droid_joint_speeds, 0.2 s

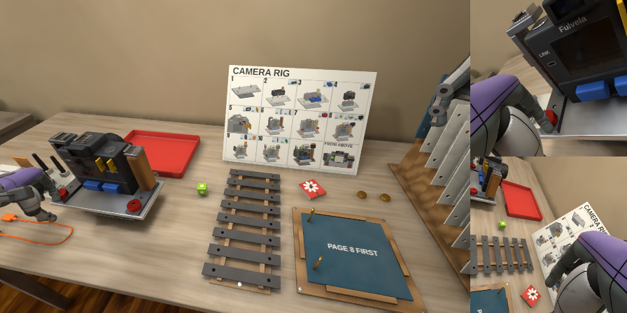R joints 154 83 -83 120 114 -85 4, 387 -273 320, 0 0 -100, 76 64 0, 22, tips 15 21 124, 15 72 125, 6 43 74, -10 40 66. L joints 104 95 -85 131 41 -62 74, 447 393 85, 12 4 -99, -92 -38 -13, 21, tips 15 -19 124, 16 -67 125, 6 -44 74, -10 -40 66. Torso joints 370. Base. Head 0 40. Camera 188 -1 439, 77 0 -64, 0 -100 0

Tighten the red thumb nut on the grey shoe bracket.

[0.00, 0.00, 0.00, 0.00, 0.00, 0.00, 0.00, 0.77, 0.000, 0.000, 0.000, 0.000, 0.000, 0.000, 0.000, 0.000, 0.000, 0.000, 0.000, 0.000, -0.01, 0.04, 0.01, -0.06, 0.04, 0.07, -0.07, 0.70, 0.000, 0.000, 0.000, -0.002, -0.013, -0.001, 0.000, 0.000, 0.000, 0.000, 0.000, 0.000, 0.000, 0.000, 0.000, 0.00, 0.00, 0.00]
